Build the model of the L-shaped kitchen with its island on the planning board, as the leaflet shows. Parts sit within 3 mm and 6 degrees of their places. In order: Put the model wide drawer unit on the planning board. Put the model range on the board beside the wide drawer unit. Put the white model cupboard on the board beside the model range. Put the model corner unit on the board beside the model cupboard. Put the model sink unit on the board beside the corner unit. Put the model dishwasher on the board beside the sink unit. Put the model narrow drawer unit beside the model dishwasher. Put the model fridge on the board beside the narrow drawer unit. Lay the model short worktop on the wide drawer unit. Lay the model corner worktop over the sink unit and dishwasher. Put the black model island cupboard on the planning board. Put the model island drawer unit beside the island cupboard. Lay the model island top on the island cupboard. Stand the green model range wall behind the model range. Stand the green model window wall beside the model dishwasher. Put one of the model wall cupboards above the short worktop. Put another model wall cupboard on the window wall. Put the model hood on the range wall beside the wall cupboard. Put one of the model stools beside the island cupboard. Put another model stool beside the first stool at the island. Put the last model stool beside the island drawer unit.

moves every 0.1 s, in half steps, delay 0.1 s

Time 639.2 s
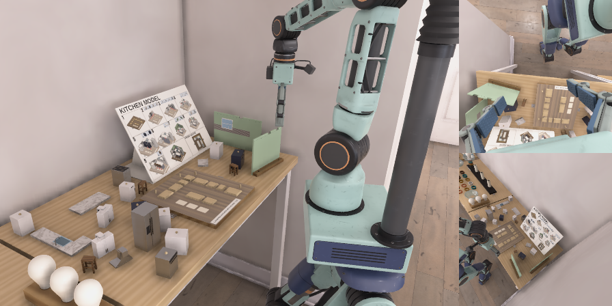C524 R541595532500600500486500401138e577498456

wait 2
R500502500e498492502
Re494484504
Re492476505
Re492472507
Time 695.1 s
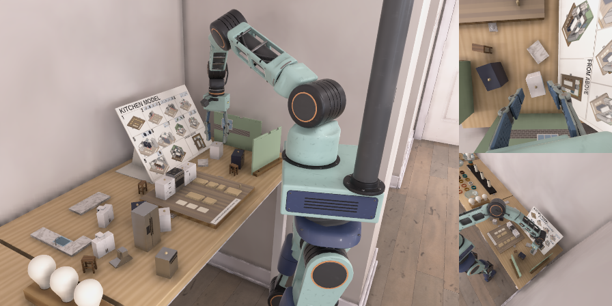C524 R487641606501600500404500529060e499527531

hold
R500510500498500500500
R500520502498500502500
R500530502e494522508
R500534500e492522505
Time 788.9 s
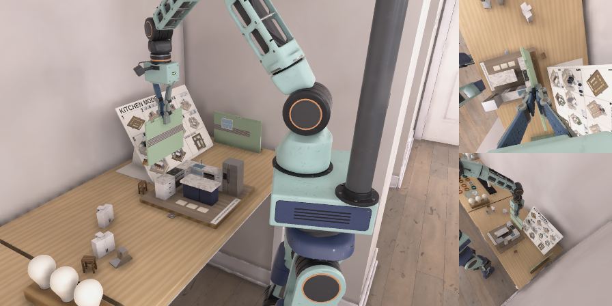C524 R447600537501600500413501549005e496490477

R504584502500500500500
R502556500
R502538500
R500518500
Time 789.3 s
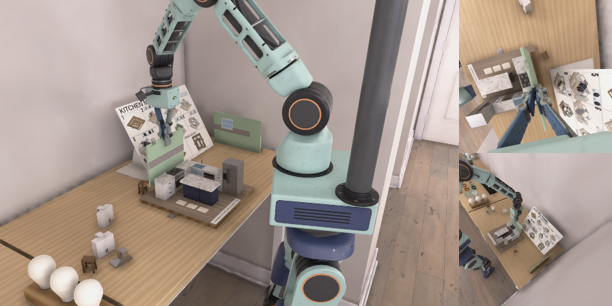C524 R447618537501600500413501549005e489497481

hold
hold
hold
hold
hold
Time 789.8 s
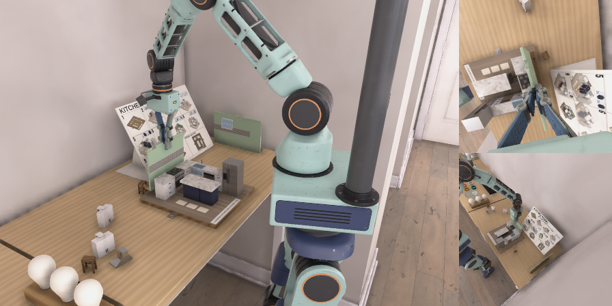C524 R447620537500600500413500549005e488498481

R504500498500502500500
R508502496
R510502495
R510504497
R510504497
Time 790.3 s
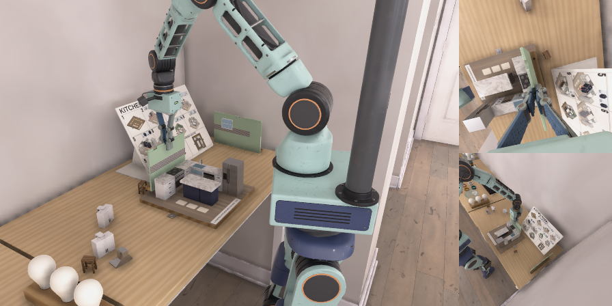C524 R448621537500600500413500550005e489497481

R508506498
R504508498
R500512500
R500512500
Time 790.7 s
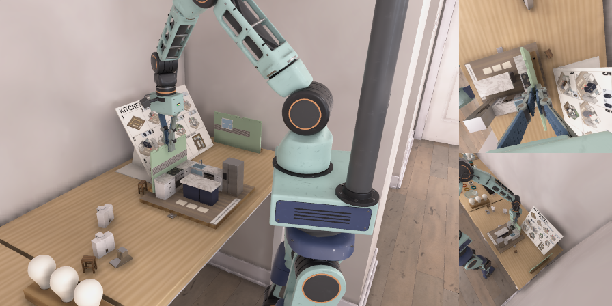C524 R450622536500600500413500549005e489497481

R500512500
R500510500
R500510500
R500510500
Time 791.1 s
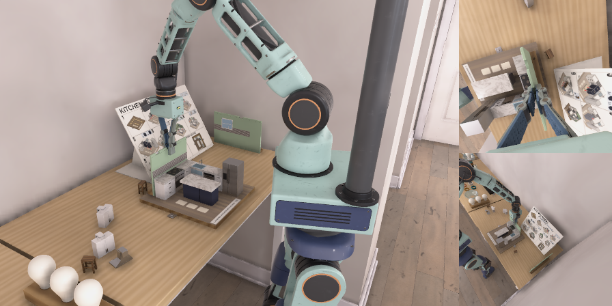C524 R450625536501600500413501549005e488498482

R502508500
R502504500
hold
hold
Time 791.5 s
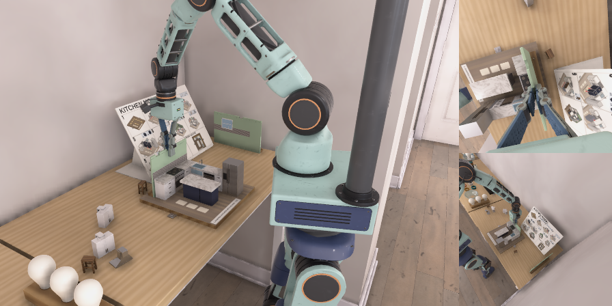C524 R450626536500600500413500549005e488499482

R500500500
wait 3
R500500500500500500520
hold
hold
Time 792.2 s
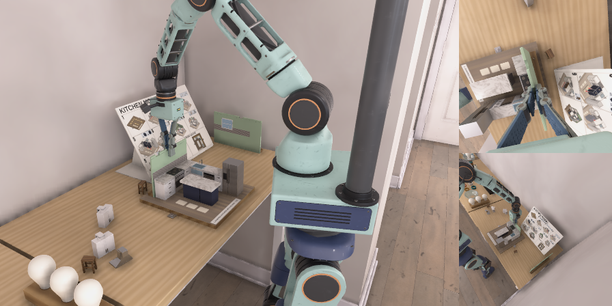C524 R450626536500600500413500549006e488499482

hold
hold
hold
hold
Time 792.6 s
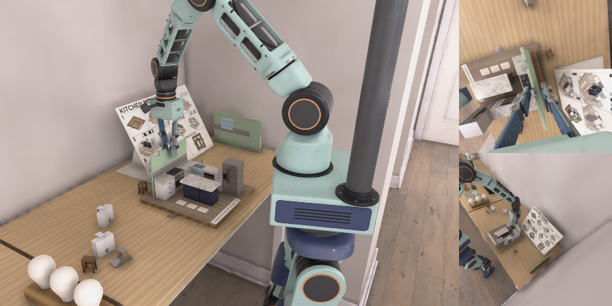C524 R450626536500600500413500549026e488499482

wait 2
R500484500
R502466502
R505446508500502500500
R511436517500506498500
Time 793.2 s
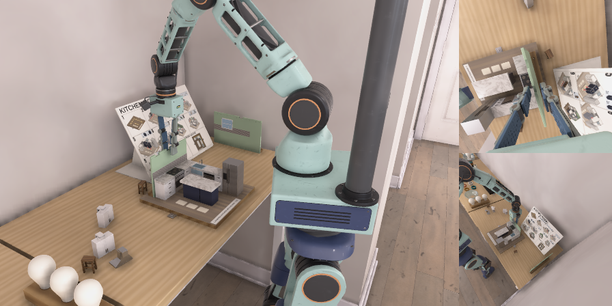C524 R450622536500600500413500549026e489497481

R524444540500518498500
R538460562500532500500
R553474583500550500500
R560484596500562500500
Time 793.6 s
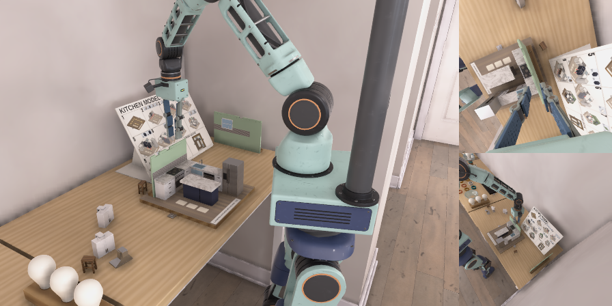C524 R455611545501600500421500561026e494494482

R564492602500570500500
R566498604500572500500
R564500602500570500500
R564502600502570500500
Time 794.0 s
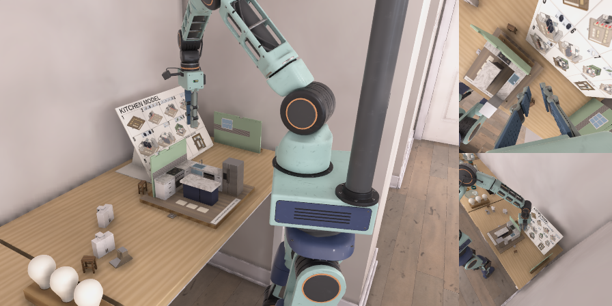C524 R468608566501600499460501591026e493499492

R557506590502560500500
R549508579502550500500
R544512569502534500500
R538518558502520500500
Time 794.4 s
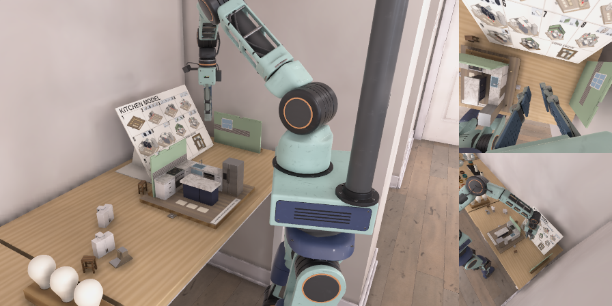C524 R481609586500600499506501600026e493508505

R524524538502510500500
R509524515
R500514502
R500506500
